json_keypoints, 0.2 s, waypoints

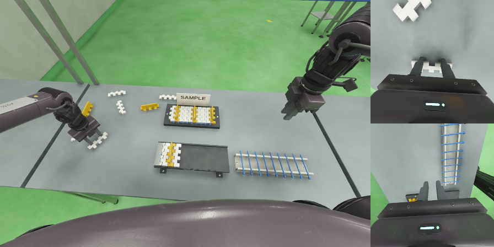R 422 -399 247, -1 0 -100, -99 17 0, 19. L 516 411 15, 0 0 -100, 78 -62 0, 44. Base. Camera 127 -6 664, 56 -5 -83, -8 -100 0
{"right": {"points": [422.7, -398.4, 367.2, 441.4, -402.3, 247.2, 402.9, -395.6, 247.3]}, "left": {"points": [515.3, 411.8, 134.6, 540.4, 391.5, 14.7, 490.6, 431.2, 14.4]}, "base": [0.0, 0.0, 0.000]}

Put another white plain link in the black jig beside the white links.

{"right": {"points": [422.8, -398.6, 367.2, 441.4, -402.4, 247.1, 402.9, -395.7, 247.3]}, "left": {"points": [513.6, 406.1, 138.2, 534.2, 388.1, 18.3, 493.4, 423.1, 18.1]}}
